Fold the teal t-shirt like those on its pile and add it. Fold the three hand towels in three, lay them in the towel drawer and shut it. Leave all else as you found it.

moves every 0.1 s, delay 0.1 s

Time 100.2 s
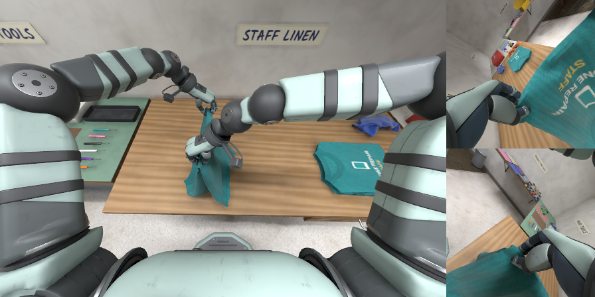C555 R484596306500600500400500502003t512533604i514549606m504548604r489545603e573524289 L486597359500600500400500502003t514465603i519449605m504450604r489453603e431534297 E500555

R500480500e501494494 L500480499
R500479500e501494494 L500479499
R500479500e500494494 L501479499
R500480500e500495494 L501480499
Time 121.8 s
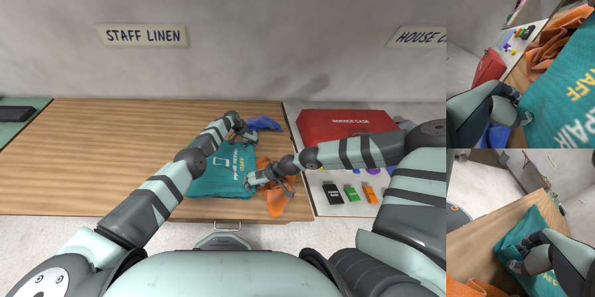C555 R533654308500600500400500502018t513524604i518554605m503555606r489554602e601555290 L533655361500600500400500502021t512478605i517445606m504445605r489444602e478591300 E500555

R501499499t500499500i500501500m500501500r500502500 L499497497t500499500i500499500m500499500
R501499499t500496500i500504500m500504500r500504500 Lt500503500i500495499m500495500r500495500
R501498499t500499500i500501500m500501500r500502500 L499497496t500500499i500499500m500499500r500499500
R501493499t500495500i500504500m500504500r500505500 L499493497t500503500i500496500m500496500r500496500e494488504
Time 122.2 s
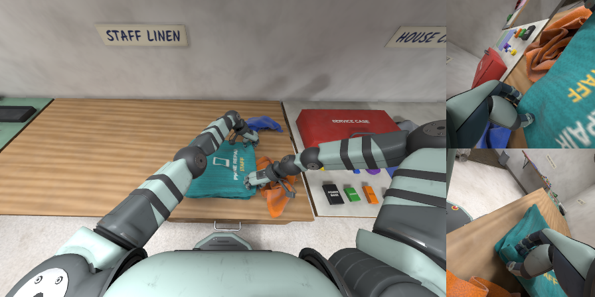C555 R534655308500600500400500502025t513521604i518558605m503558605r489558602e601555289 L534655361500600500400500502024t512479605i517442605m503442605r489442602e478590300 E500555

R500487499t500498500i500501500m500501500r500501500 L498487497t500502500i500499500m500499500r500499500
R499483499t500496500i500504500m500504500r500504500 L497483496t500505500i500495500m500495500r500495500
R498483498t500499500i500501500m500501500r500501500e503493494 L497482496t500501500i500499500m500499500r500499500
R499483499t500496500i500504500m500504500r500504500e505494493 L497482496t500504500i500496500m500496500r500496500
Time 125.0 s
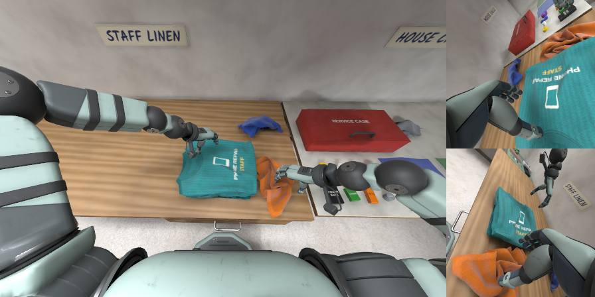C555 R560627304499600499422500563071t512498604i518581605m503581606r489581603e627566245 L485627341499600501423500437071t512502604i518419606m503419605r489419602e422532293 E500555

R508498535500507500500e492467523 L494499508499496500500
R508498534501507500500 L496498507500496500500
R509497533501507500500 L496497506500496500500
R509496532501507500500 L495496506500496500500
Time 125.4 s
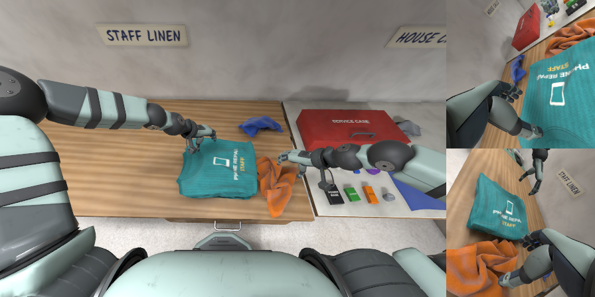C555 R563627317500600499428500570071t512498604i518581605m503581606r489581603e625556251 L483627344500600500426500433071t512502604i518419606m503419605r489419602e422532293 E500555

R509497532501508500500 L496497507500496500500
R511499532501509500500 L499500509
R514501532500509500500 L502503510
R515501532500509500500 L504505510
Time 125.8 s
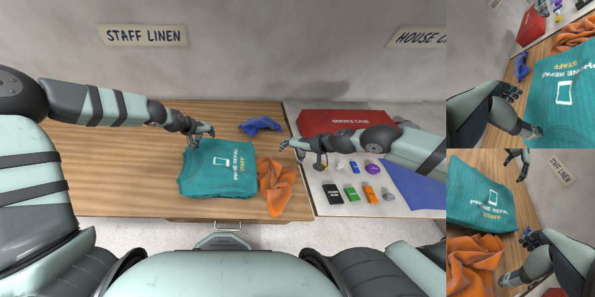C555 R568626332500600500437500578071t512498604i518581605m503581606r489581603e620549260 L482626348499600500430499429071t512502604i518419606m503419605r489419602e423533294 E500555

R516502531500509500500 L504505510
R516502531501510500500 L504504510
R515501531501510499500 L503503510
R515501531500509499500 L504503510
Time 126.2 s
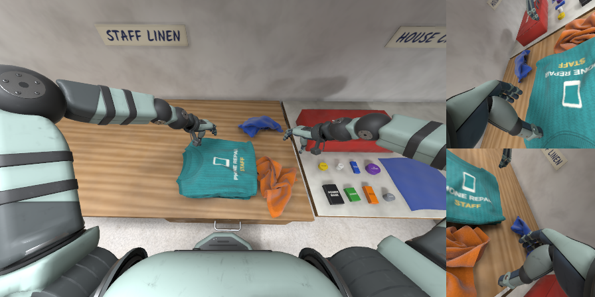C555 R575627346499600500448500586071t512498604i518581605m503581606r489581603e616547268 L484628352499600500430499429071t512502604i518419606m503419605r489419602e426535296 E500555

R515501531500509500500 L504504510
R515501531501509500500 L504505511
R514501529501509500500 L503503510
R508500517500506500500 L502502505
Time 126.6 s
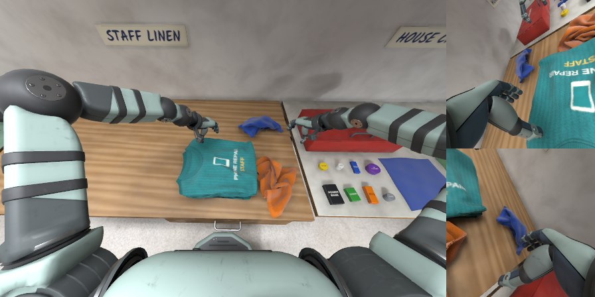C555 R582628360500600500460500592071t512498604i518581605m503581606r489581603e610547277 L486630357499600500430499429071t512502604i518419606m503419605r489419602e429538299 E500555

R502499505 L500500501
hold
hold
hold
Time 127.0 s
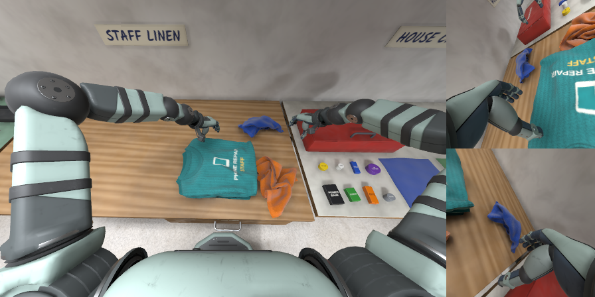C555 R584628365500600500465500594071t512498604i518581605m503581606r489581603e608548280 L487631359499600500430499429071t512502604i518419606m503419605r489419602e430539299 E500555

hold
L498500500
L497500500
hold
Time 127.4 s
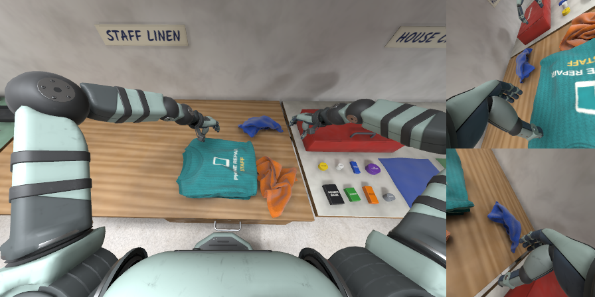C555 R584628365500600500465500594071t512498604i518581605m503581606r489581603e608548280 L486631359499600500430499429071t512502604i518419606m503419605r489419602e430539299 E500555

hold
hold
B498501500
B492503500
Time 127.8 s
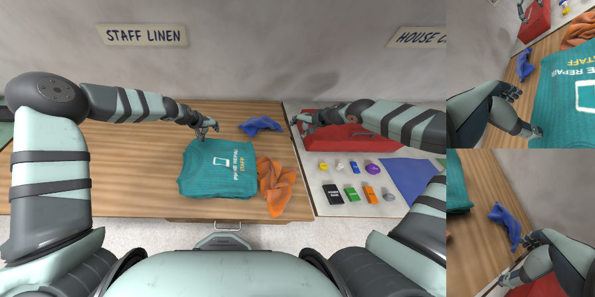C555 R584628365500600500465500594071t512498604i518581605m503581606r489581603e608548280 L486631359499600500430499429071t512502604i518419606m503419605r489419602e430539299 E500555

B483507499
B474511499
B465516499
B457519499
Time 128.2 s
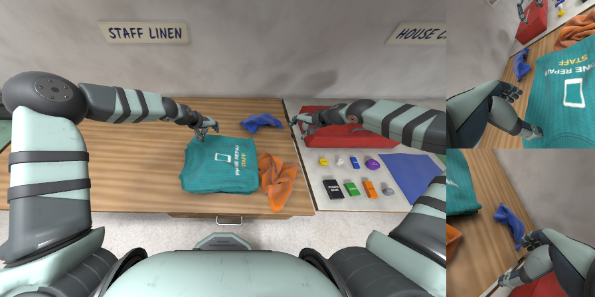C555 R584628364500600500465500594071t512498604i518581605m503581606r489581603e608547280 L486631358499600500430499429071t512502604i518419606m503419605r489419602e430539300 E500555

B450522498
B445524497
B441526497
B439526498
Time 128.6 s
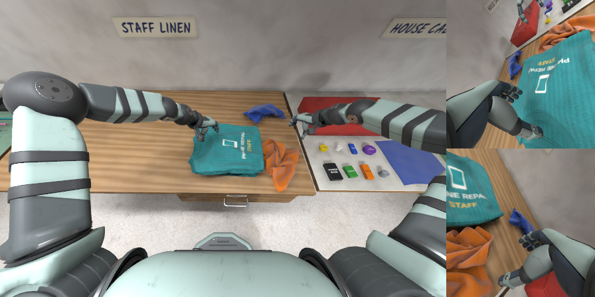C555 R584628364500600500465500594071t512498604i518581605m503581606r489581603e608548279 L486631359499600500430499429071t512502604i518419606m503419605r489419602e430539299 E500555

B437527498
B437527498
B439526498
B442525498
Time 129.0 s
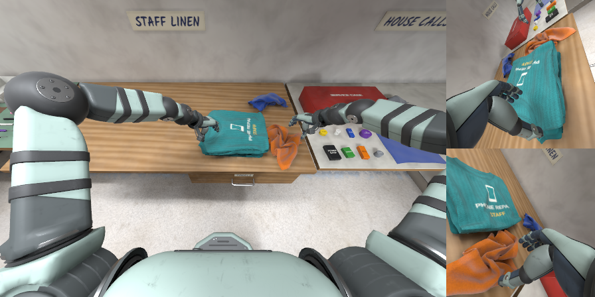C555 R584628365500600500465500594071t512498604i518581605m503581606r489581603e608548280 L486631359499600500430500429071t512502604i518419606m503419605r489419602e430539300 E500555

B447523498
B453521498
B460518498
B467514498
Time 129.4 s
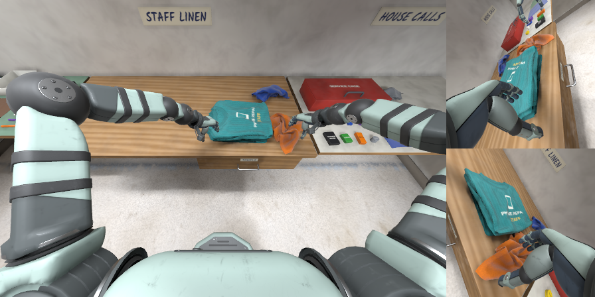C555 R584628365500600500465500594071t512498604i518581605m503581606r489581603e609548283 L486631360500600500430500429071t512502604i518419606m503419605r489419602e432540303 E500555

B476510499
B486506500
hold
hold
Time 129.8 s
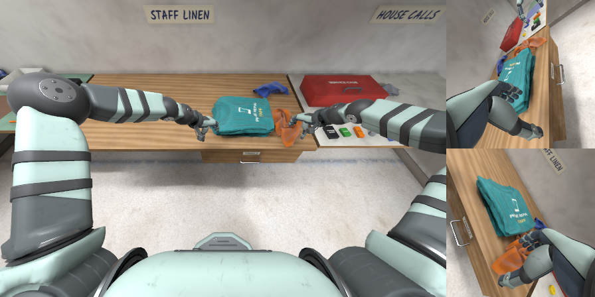C555 R584628366500600500465500594071t512498604i518581605m503581606r489581603e608548282 L486631360500600500430500429071t512502604i518419606m503419605r489419602e431540301 E500555

hold
hold
hold
hold
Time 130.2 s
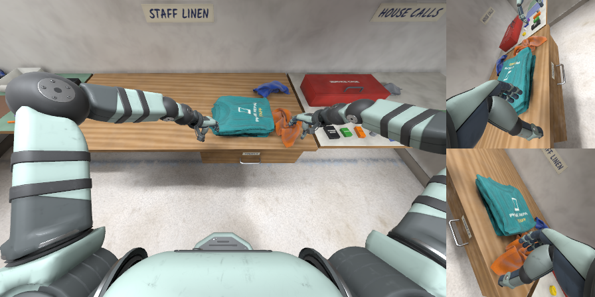C555 R584628364500600500465500594071t512498604i518581605m503581606r489581603e608548279 L486631359499600500430499429071t512502604i518419606m503419605r489419602e430539299 E500555

hold
hold
hold
hold
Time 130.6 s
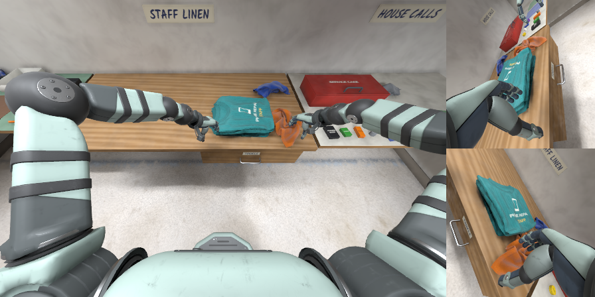C555 R584628365500600500465500594071t512498604i518581605m503581606r489581603e608548280 L486631359499600500430499429071t512502604i518419606m503419605r489419602e430539300 E500555

R490508492504502501500t500502500i500498500m500499500r500499500 L490499495500498500500
R481516485507504501500t500503500m500500499r500496500 L481499493500496500500
R477520482508505502500t501513501i500493501m500497500r500495500 L477499492500496500500
R477520483509506502500t500502500i500498500m500498500r500499500 L477499492500496500500
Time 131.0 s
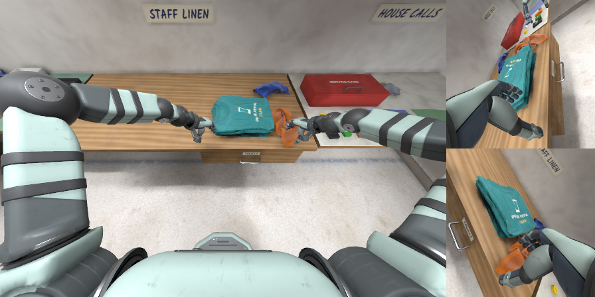C555 R578634361498600508470492595064t513502605i518578606m503580605r489578602e611551278 L480631357499600500433499426071t512502604i518419606m503419605r489419602e426538298 E500555

R477521483509506502500t500503500i500496500m500495500r500498500 L477499493500495499500
R478521484508505502500t500501499m500495500r500496500 L477499493500495499500
R478521484508505502500i500497500m500495500 L477500492501496500500
R477521484509505502500t500503500i500496500m500495500r500496500 L478500492500496500500
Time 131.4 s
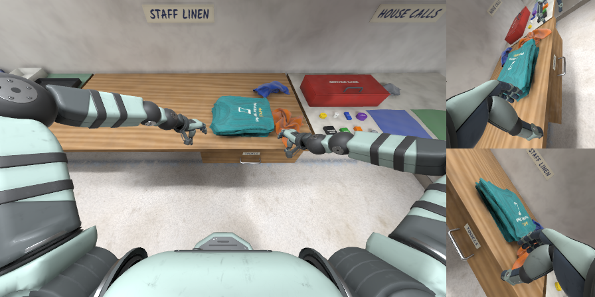C555 R569643354496598520478479595055t513506604i518574606m503575605r489575602e613557278 L471631354500600500438500422071t512502604i518419606m503419605r489419602e419537294 E500555

R477521484509505502500t500504500m500495500r500496500 L478499492500495500500
R478520484509505502500t500505500i500496500m500495500r500496500 L478499493500495500500
R478521484508505502500i500496500m500495500r500495500 L477499493500496500500
R479522485508505502500t500504500i500496500m500495500r500495500 L478500492500496500500
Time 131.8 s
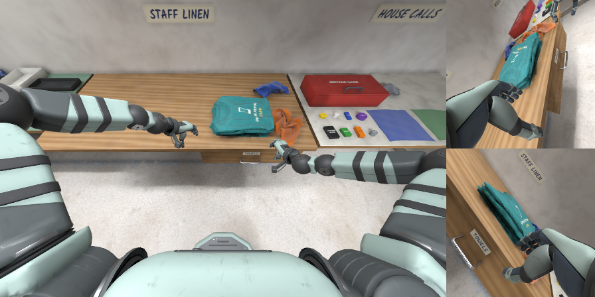C555 R560651349496595532485468594047t513510604i518570606m503569605r489570602e612564281 L463631352500600500443500418071t512502604i518419606m503419605r489419602e414536291 E500555

R482525490509505502500t500503500i500495500m500496500r500495500 L480500492500496500500
R486528496510504501500t500505500m500499500r500496500 L482499493500497500500
R487530499510504501500t499500500i500499500m500499500r500499500e471546520 L482499493500497500500
R487530500510504501500t500502500i500497500m500497500r500498500e468547516 L482499493500497500500
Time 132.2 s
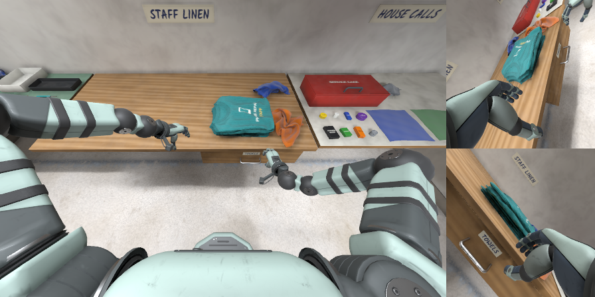C555 R552665346497589545492455589038t513515604i518565606m503565605r489565603e601583291 L453631349500600500448500415071t512502604i518419606m503419605r489419602e407535286 E500555

R487530499510504501500t500504499i500496499m500498499e466547511 L483500492500497500500e487503491
R487530499510504501500t500501500i500498500m500499500e465548506 L483499493500497500500e487503491
R487530499510504501500t500501500i500498500m500499500r500498500e465548499 L482499492500497500500
R488527500509504500500t500506499i500496499m500498500e469543494 L484500493500497500500
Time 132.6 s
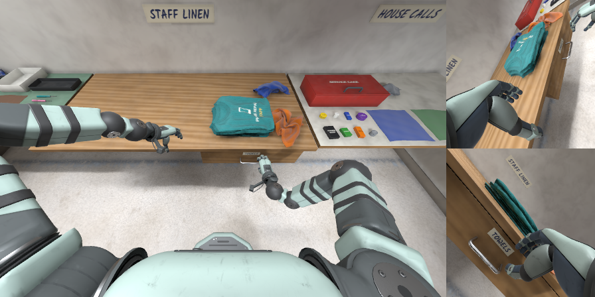C555 R548676347498583556497444583034t513516604i518562605m503563605r489563603e590598294 L447631347500600500451500413071t512502604i518419606m503419605r489419602e403536282 E500555

R492517499506502500500t500501500i500499500m500499500 L491500496
Rt500503500i500499500m500499500 L497500498
Rt500498500i500502500
Rt500498500i500501500 L501499499
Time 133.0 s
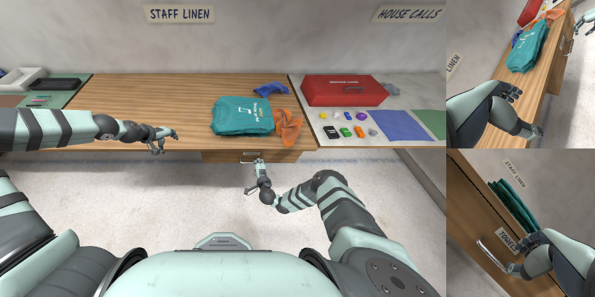C555 R545682347500579562499438579029t513519604i518560605m503562605r489562603e582610293 L444631345501600500453500412071t512502604i518419606m503419605r489419602e400536279 E500555

hold
hold
L501498498
hold
hold
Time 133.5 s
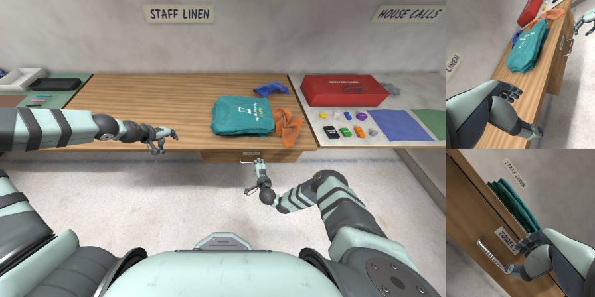C555 R545682347500579561499439579032t512517604i518561605m503562605r489562603e582610293 L444630345500600500453500412071t512502604i518419606m503419605r489419602e400536279 E500555

hold
R499503502t500501500r500499500
R496507506t501505500i500497500m500499500r500498500
R495509508t500502500i500499500m500498500
R495509508t500505500i500497500r500498500
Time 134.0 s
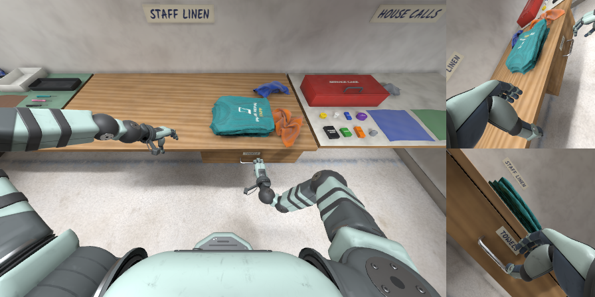C555 R544684349500579561499439579028t513520604i518560605m503561605r489561603e581611292 L444630345500600500453500412071t512502604i518419606m503419605r489419602e400536279 E500555

R495509508t500499500i500499500
R495509508t500502500i500498500
R497509507t500498500i500501500m500499500
R499508506i500501500
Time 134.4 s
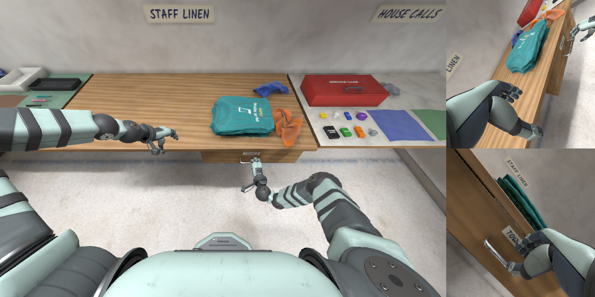C555 R542688352500579562499438579026t513521604i518558605m503560605r489559602e579613292 L444630345500600500453500412071t512502604i518419606m503419605r489419602e400536279 E500555

R500508506
R500508506
R500508506
R500508506
